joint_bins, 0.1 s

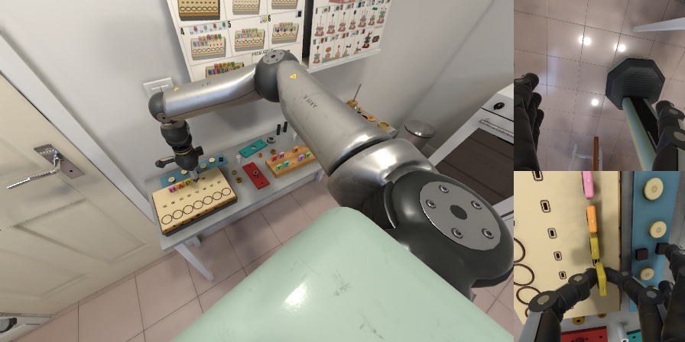R joints 96 20 -111 80 -70 4 157, 617 -123 91, 9 -1 -100, 99 -12 10, 1, tips 0 -9 144, 23 78 145, 0 10 147, -23 78 145. L joints -9 123 16 134 -69 25 -124, 368 366 261, 0 0 -100, 0 -100 0, 126, tips 0 76 145, 23 -74 147, 0 -74 147, -23 -74 147. Torso joints 740. Base. Head -37 51. Camera 116 -45 661, 50 -39 -77, -61 -80 0

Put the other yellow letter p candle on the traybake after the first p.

128 129 128 130 128 127 129 0 128 128 128 128 128 128 128 128 128 128 128 128 128 128 128 128 128 128 128 255 128 128 128 128 128 128 128 128 128 128 128 128 128 128 128 128 128 128
